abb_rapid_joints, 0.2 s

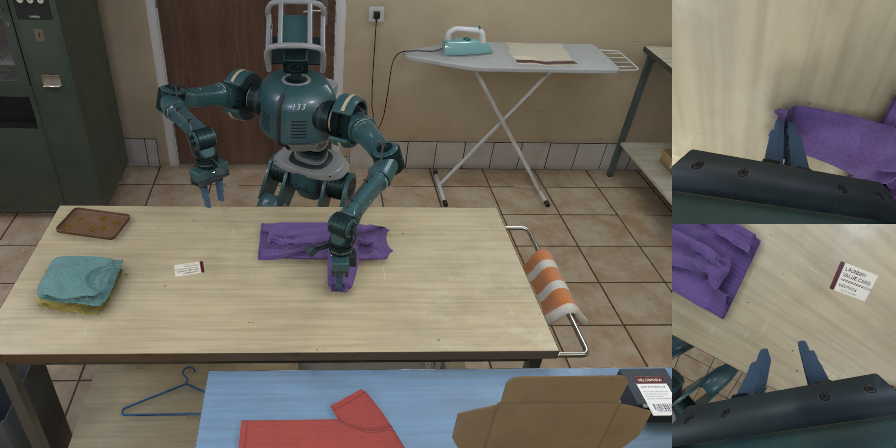R joints 106 15 -98 76 107 -85 -14, 517 -23 995, 2 8 -100, 96 -29 0, 40. L joints 100 47 -116 56 106 -78 -59, 570 432 885, 0 0 -100, -91 -42 0, 4. Torso joints 342. Base. Camera 1756 950 2050, -73 -33 -59, -43 90 3
T_ROB_R: MoveAbsJ [106.0,14.9,-98.3,75.7,107.2,-85.1,-13.6], vmax, fine, tool0;
T_ROB_R: g_MoveTo 39.7;
T_ROB_L: MoveAbsJ [99.8,46.9,-115.7,55.9,106.2,-78.5,-59.1], vmax, fine, tool0;
T_ROB_L: g_MoveTo 3.8;
Set_torso [341.7];
Set_base [0.0,0.0,0.0];

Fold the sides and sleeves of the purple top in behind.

T_ROB_L: MoveAbsJ [103.8,49.2,-115.0,61.1,105.0,-81.8,-55.2], vmax, fine, tool0;
T_ROB_L: g_MoveTo 2.4;
Set_base [-0.1,0.0,0.0];
